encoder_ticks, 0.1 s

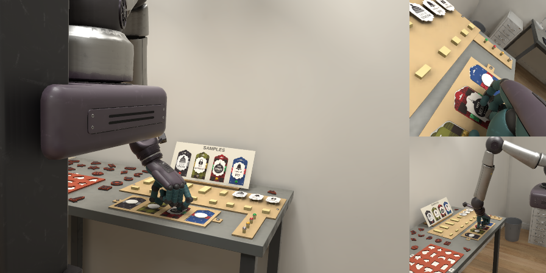R joints -23 71 -2 95 129 -39 -20, 472 54 4, 3 7 -100, -1 -100 -7, 26, tips 16 18 106, 16 75 108, 6 43 74, -10 40 66, -22 39 59. Torso joints 832. Base. Camera -393 -373 348, 92 36 -15, 37 -93 6
1787,2854,2026,3125,3518,1608,1821,26,16,18,106,16,75,108,6,43,74,-10,40,66,-22,39,59,832,0,0,2048

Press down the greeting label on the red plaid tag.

1803,2865,2047,3104,3529,1593,1791,27,16,18,106,16,76,108,6,43,75,-10,41,67,-21,39,59,832,0,0,2048
